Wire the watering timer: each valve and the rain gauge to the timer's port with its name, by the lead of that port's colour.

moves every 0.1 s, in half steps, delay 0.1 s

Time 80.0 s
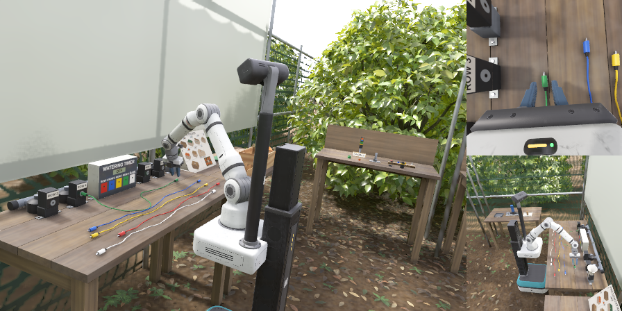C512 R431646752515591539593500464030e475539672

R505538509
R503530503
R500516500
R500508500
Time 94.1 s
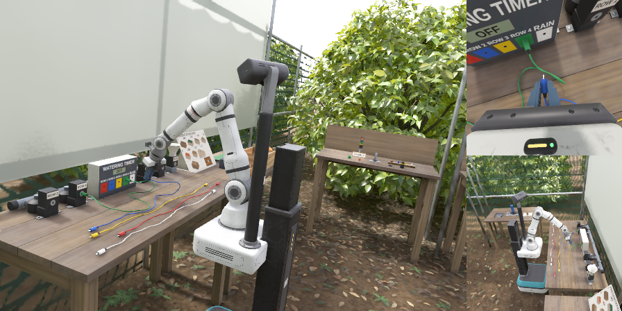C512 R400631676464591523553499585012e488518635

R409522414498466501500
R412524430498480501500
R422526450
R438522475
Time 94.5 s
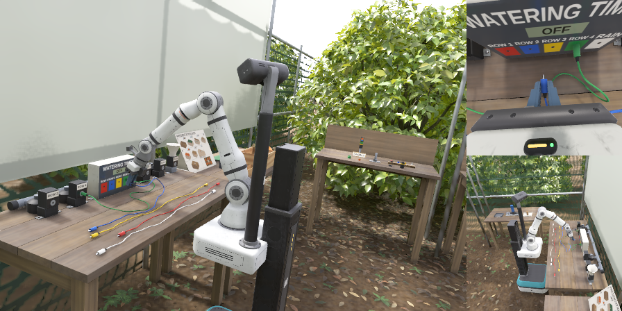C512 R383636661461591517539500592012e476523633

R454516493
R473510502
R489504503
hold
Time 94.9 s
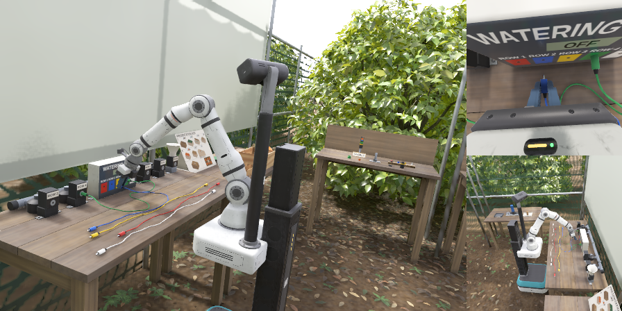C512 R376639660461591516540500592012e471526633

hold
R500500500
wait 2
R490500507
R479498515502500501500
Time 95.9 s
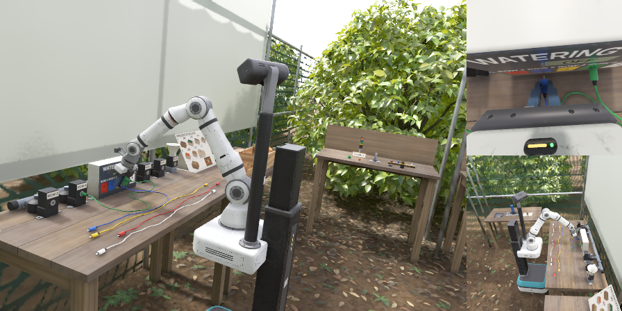C512 R371639664461590517540500592012e467529635

R485498507
R487498506
R484500511
R481500512
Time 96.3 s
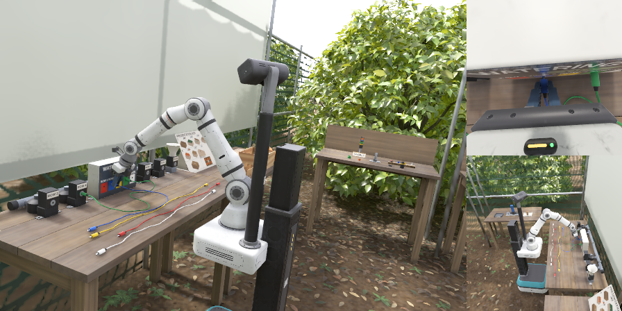C512 R369638664461591517539500592012e465530635

R477500513
R475500514
R479500513
hold
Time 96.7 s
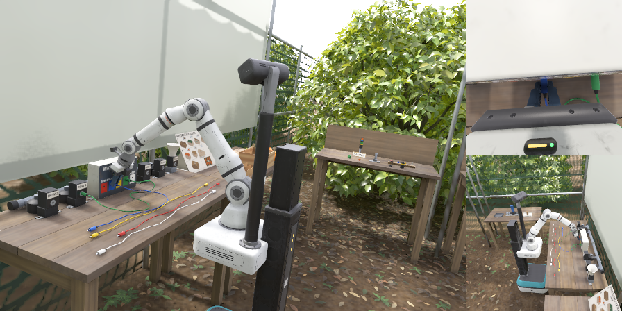C512 R368638665462591517540500592012e464531636

hold
R492500507
R501500504
R503500503
R504500501
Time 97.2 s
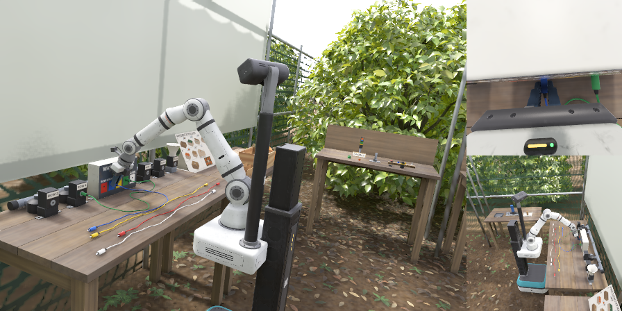C512 R368638665461590517539500592012e465530635

hold
hold
R503500503500500500518
hold
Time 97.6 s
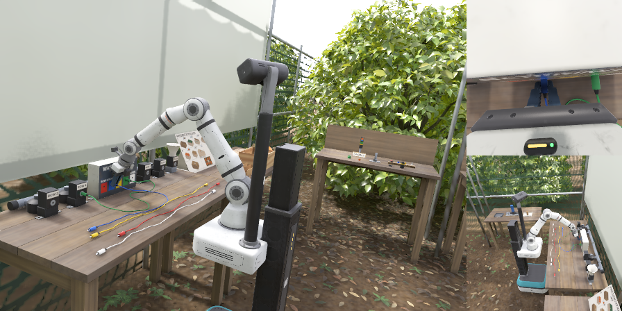C512 R368638665460590517539500592012e465530635

hold
R502500499
hold
hold
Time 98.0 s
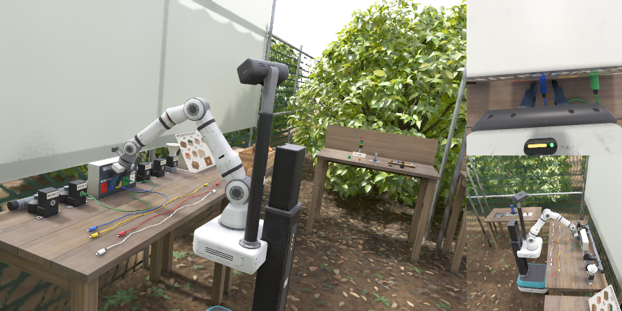C512 R368638665460590517539500592030e465530635

hold
hold
R504494499
R507486496
R513472481
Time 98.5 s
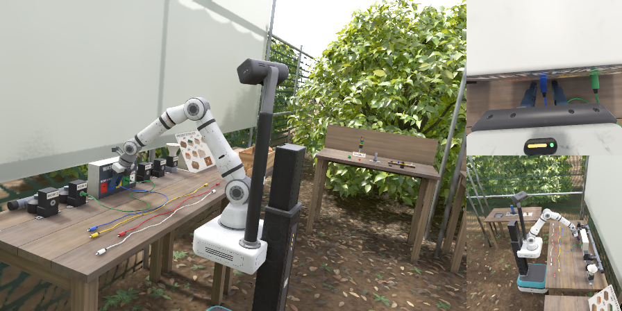C512 R369637664460590517539500592030e466530635

R519460461500498500500
R522458429500486500500
R521466404500474500500
R515480391500460500500
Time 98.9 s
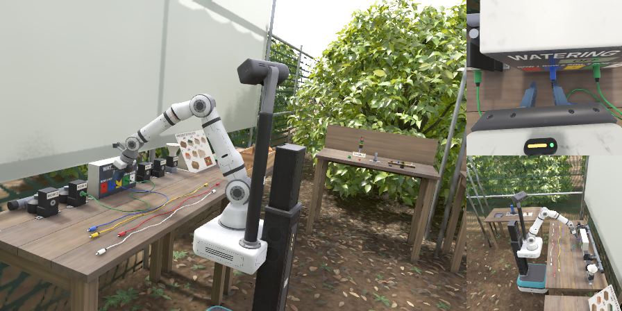C512 R373630652459590514531500595030e474524629

R513488392500454500500
R511494398499450498500
R510496403499448498500
R507498406498446501500
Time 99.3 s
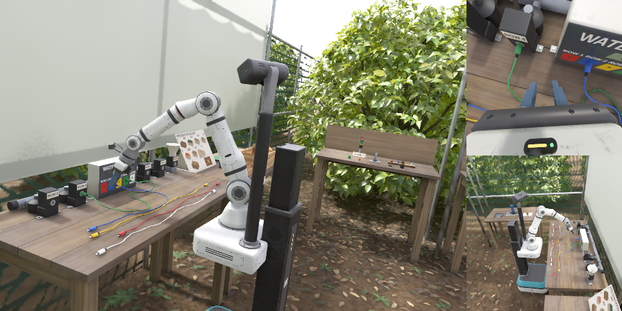C512 R375628630457590500497499600030e478522624

R508500408498446501500
R509500412498446501500
R509502412500446500500
R509504412500446500500
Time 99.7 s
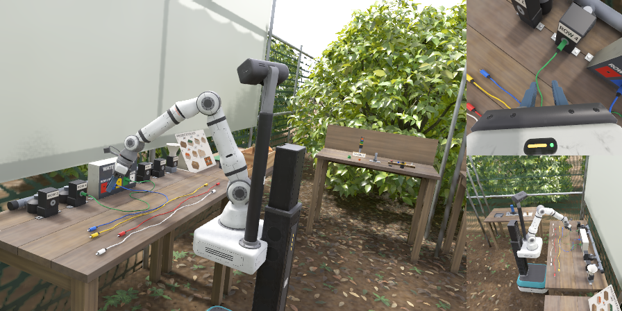C512 R377628612460590483460500592030e478521621

R508506410500448500500
R508508410498448501500
R508508408498448501500
R508510403500448500500
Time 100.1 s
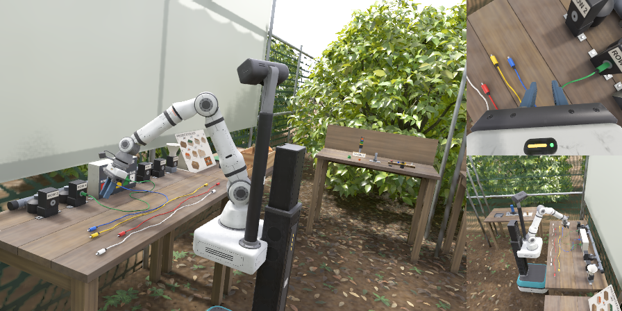C512 R379630593469590470430500571030e475523617

R509514399500452500500
R508518403500458500500
R507522412498468499500
R505526434498480499500
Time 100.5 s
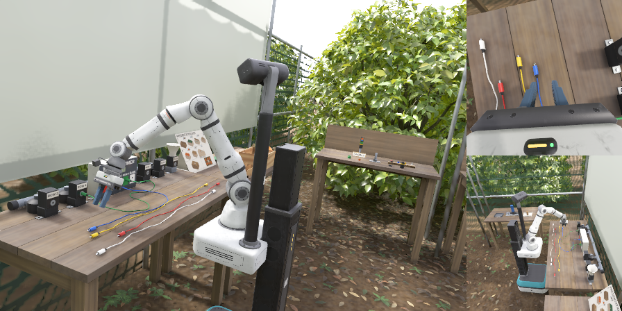C512 R381633574479590462412500547030e469527611

R504528457
R502520480
R502514493500500500500
hold
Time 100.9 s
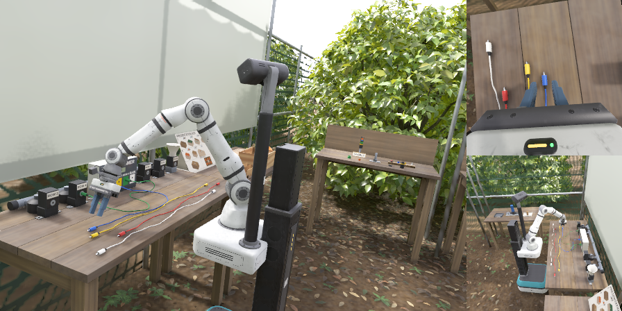C512 R382638568481590461410500544030e467529608

hold
hold
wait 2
R498508499
R496522495
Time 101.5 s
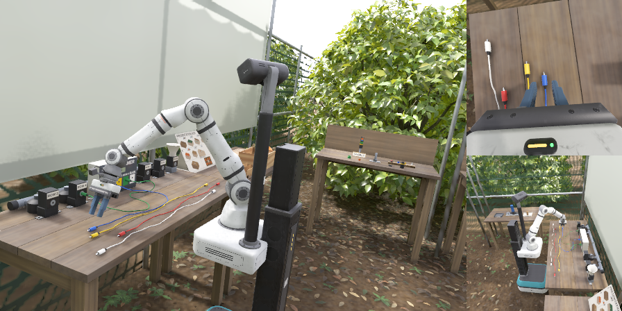C512 R382639568481590461410500544030e466529608

R495542489
R494556487
R495556491
R497544497
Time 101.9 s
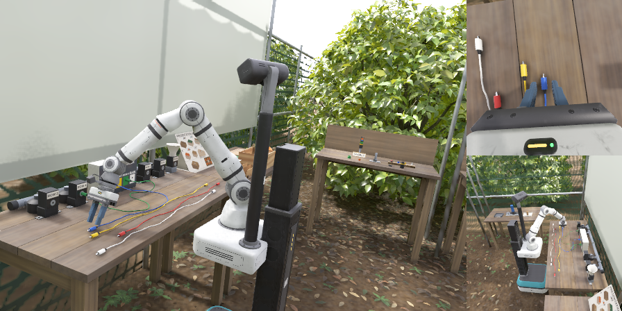C512 R381649566481590461410500544030e460534606

R500526500
R500512500
R500506500
hold
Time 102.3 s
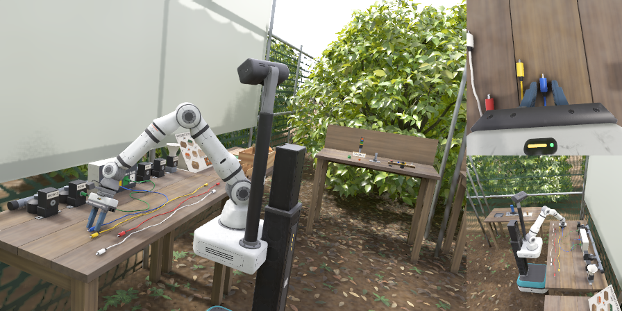C512 R381652566481590461410500544030e459535605

hold
R500506500500500500469
hold
hold
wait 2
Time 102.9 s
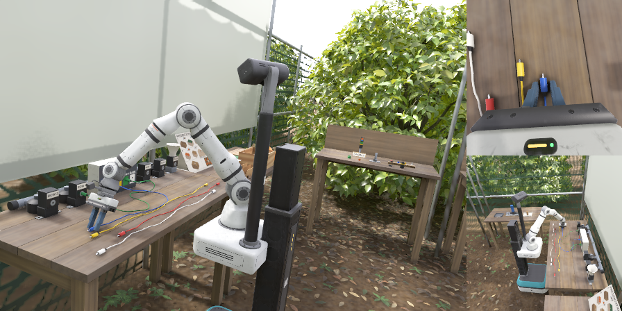C512 R381652566481590460410500544014e459535605

hold
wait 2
R498500501
R498490501502502499500
R494468502500508500500
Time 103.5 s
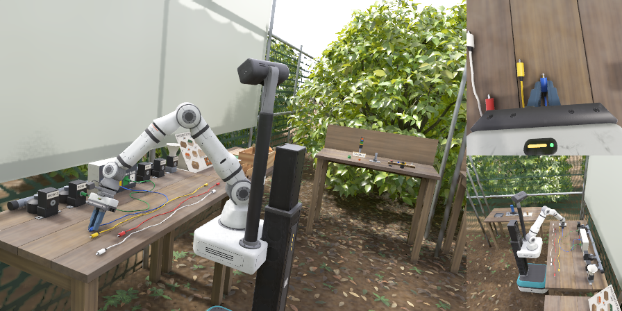C512 R381652566481590461410500544012e459535605

R492448502501516502500
R483444507500532500500
R476450511500544500500
R467460514500552500500
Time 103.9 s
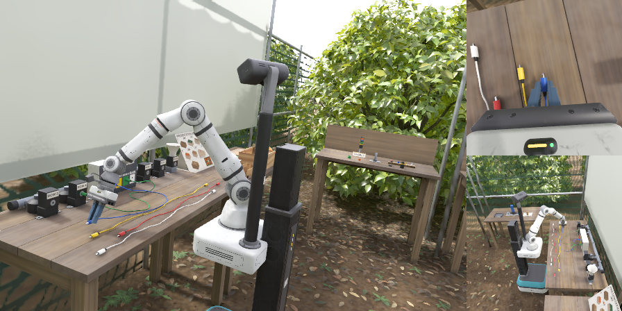C512 R378642567475590464419500558012e465530606

R465468515500554500500
R463478515500554500500
R462484518500554500500
R462488520500556500500
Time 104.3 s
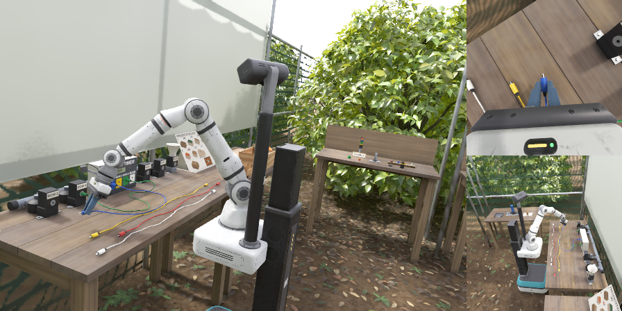C512 R371636570464590476445500584012e466530605

R462492520501556502500
R462496520501556502500
R460496520500556500500
R460498520500556500500
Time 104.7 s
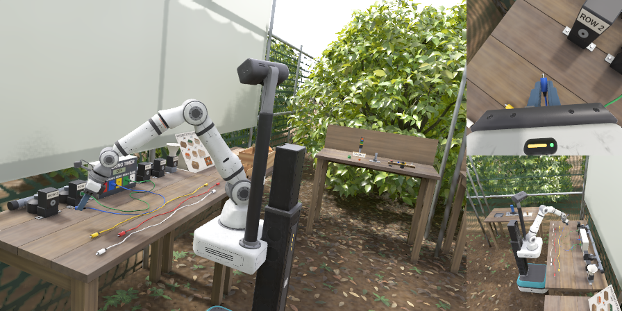C512 R363635573457590492481500598012e463532602

R460502520500554500500
R458506521501554502500
R456508522501552502500
R456512522500546500500
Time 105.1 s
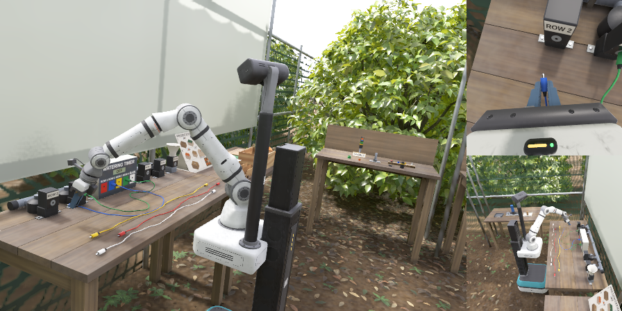C512 R354635577457590509519500598012e457539599

R458512521500536500500
R460512520500520500500
R465510517500508500500
R478506511
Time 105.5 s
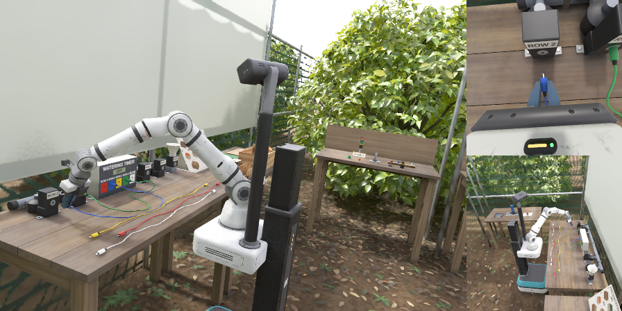C512 R346638581460590518539499592012e449546598

R490502503
R498500501
R498500501
hold
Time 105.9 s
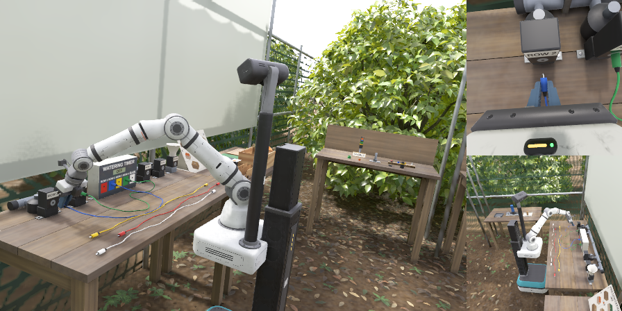C512 R343639582460590518540500592012e448547598

hold
hold
R492500507
R481500512
R476500516
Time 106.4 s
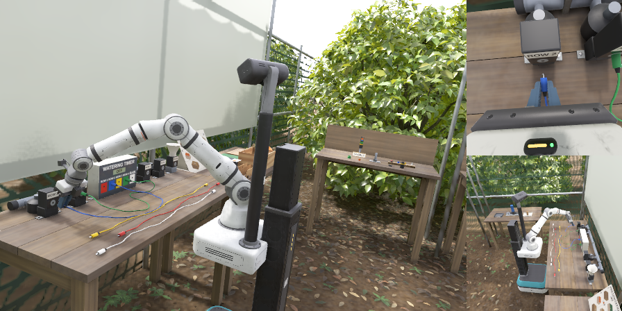C512 R342639583460590518540499592012e447548598

R477500513
R480498510
R483500507
R485498505
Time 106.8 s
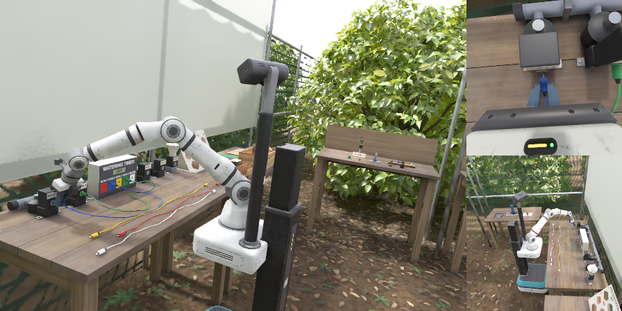C512 R337639586460590518540500592012e444551599

R487498506
R484500509501500502500
R481500512
R477500513
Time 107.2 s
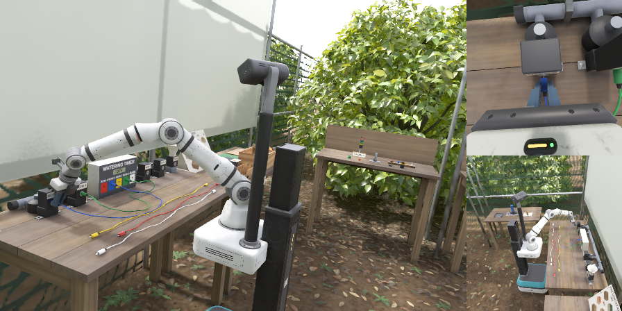C512 R336639586461590517539500592012e443553599

R473500514
hold
hold
R492500507
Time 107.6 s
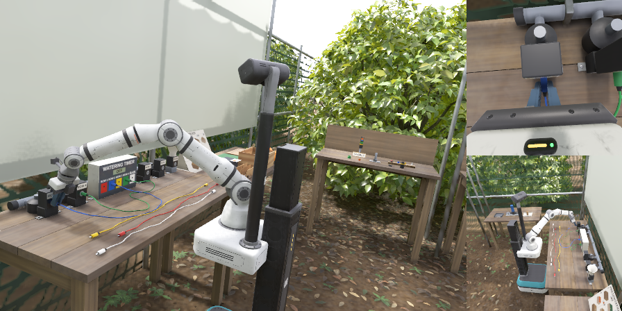C512 R335639586462591517540499592012e442554600

R501500502
R502500501
hold
hold
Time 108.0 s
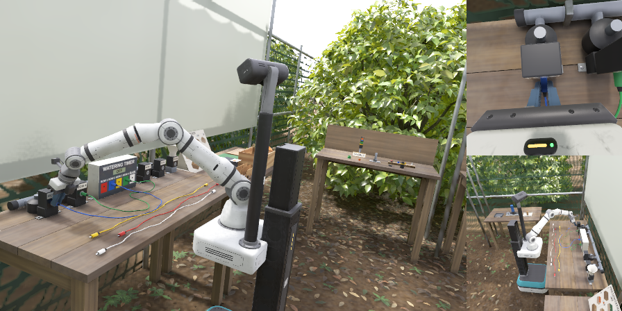C512 R335639586460590517539500592012e443552600

R502500501500500500518
hold
hold
hold
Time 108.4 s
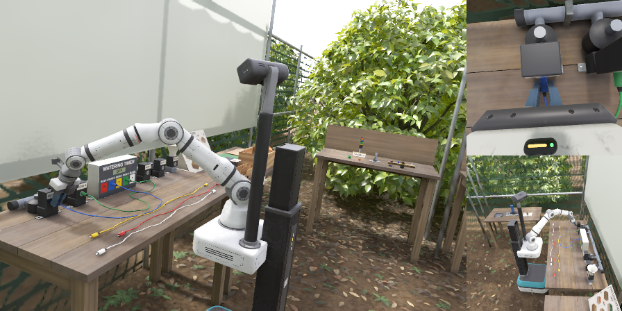C512 R335639587459590517539500592025e443552600

hold
hold
R504494499
R508486498
R520470490500498500500
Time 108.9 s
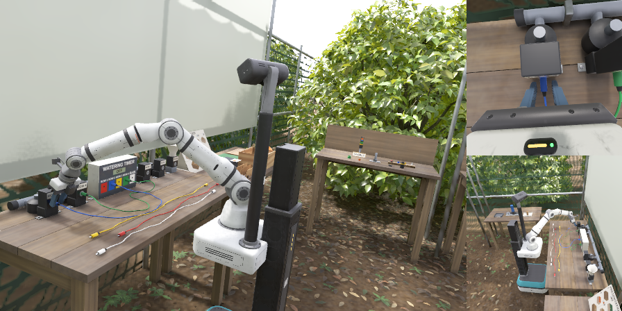C512 R335638586460590517539500592030e444551600

R534460481500492500500
R551458470500476500500
R562466463499460498500
R564478462499450498500
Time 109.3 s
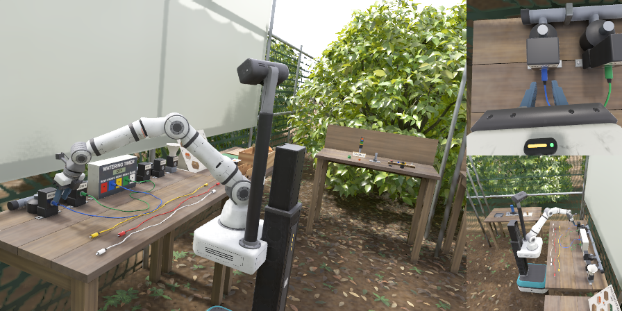C512 R343631582458590513529500596030e453541600

R560488463499446498500
R556494464499446498500
R552496465499446498500
R550498466500446500500
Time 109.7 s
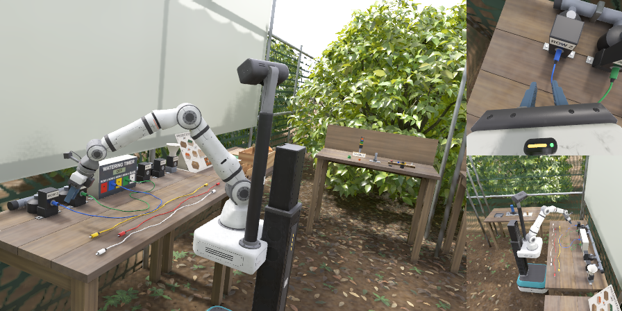C512 R356628575457590496492500600030e462533602

R551502468500444500500
R551502468499444498500
R551504468499444498500
R552506465499444498500
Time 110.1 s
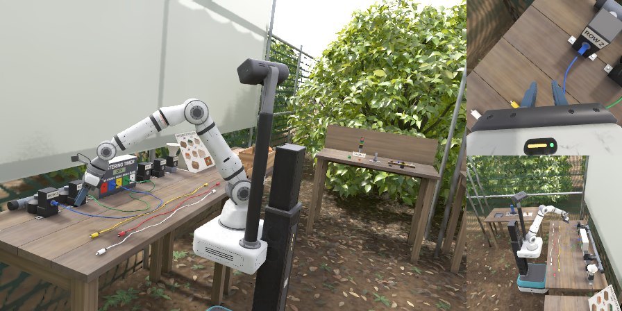C512 R366628568462590480455500589030e467529604

R554508465502444499500
R558510464502446499500
R560514465500446500500
R559518466500452500500
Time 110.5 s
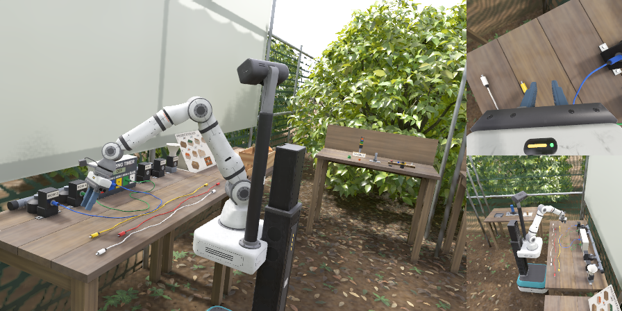C512 R378630561472591468424500565030e470527604

R555524469500458500500
R542530475499472498500
R528532483499484498500
R512524492
